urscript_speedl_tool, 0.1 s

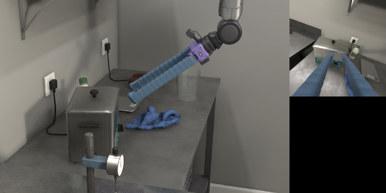R -26 578 1602, -79 60 10, 3 -13 99, 55. Camera 794, 0 35 94, 100 -1 0

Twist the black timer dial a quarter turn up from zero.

speedl(in_tool([-0.111, -0.002, 0.059, 0.12, 0.37, 0.11]), a=5)
rq_move(181)
